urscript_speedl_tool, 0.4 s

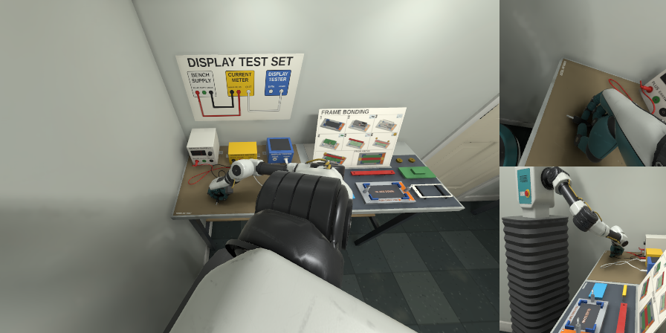R -147 703 376, -6 97 -24, -97 0 25, 0, tips 18 36 105, 19 57 107, 6 45 63, -10 41 57, -22 41 51. Base. Head -62 51. Camera 700, 0 77 63, 100 0 0

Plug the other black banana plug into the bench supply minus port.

speedl(in_tool([-0.045, 0.014, -0.049, 0.14, -0.53, -0.77]), a=5)
rq_move(255)
set_thumb([-0.002, -0.016, 0.012])
set_index([-0.002, 0.014, 0.012])
set_middle([0.000, 0.003, -0.002])
set_ring([0.001, 0.004, -0.002])
set_little([-0.002, 0.004, -0.004])
set_base([0.000, 0.000, 0.000])
set_head([0.00, 0.00])
